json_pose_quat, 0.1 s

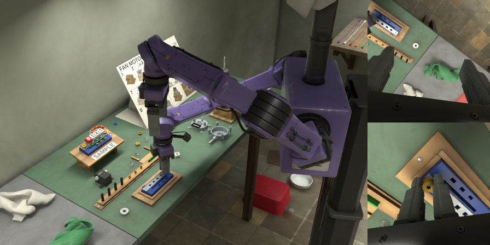R 532 -5 867, 0 0 -100, -50 87 0, 17. L 488 235 1239, 0 0 -100, 0 100 0, 94. Base. Camera 254 1236 1916, 13 -82 -55, -99 -15 -1
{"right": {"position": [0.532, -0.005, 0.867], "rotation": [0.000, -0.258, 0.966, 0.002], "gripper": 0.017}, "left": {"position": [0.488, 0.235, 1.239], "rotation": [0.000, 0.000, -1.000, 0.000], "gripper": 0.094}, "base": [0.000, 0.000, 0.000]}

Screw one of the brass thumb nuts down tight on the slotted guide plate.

{"right": {"position": [0.531, -0.005, 0.867], "rotation": [0.000, -0.243, 0.970, 0.002], "gripper": 0.000}}
